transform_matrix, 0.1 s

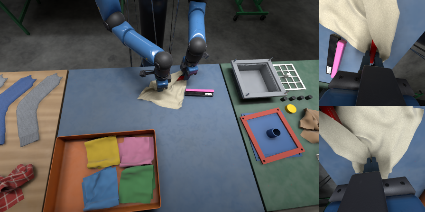R 351 51 24, 0 0 -100, 99 16 0, 2. L 265 197 23, 0 0 -100, -96 -29 0, 15. Base. Camera 738 10 704, -39 5 -92, 0 100 6
right matrix: -0.164 0.986 0.000 0.351 0.986 0.164 0.000 0.051 0.000 0.000 -1.000 0.024; gripper: 0.002
left matrix: 0.290 -0.957 0.000 0.265 -0.957 -0.290 0.003 0.197 -0.003 -0.001 -1.000 0.023; gripper: 0.015
base: 0.000 0.000 0.000

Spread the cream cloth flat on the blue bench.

right matrix: -0.165 0.986 0.001 0.348 0.986 0.165 -0.001 0.048 -0.001 0.000 -1.000 0.035; gripper: 0.005
left matrix: 0.290 -0.957 0.000 0.265 -0.957 -0.290 0.002 0.197 -0.002 -0.001 -1.000 0.023; gripper: 0.011
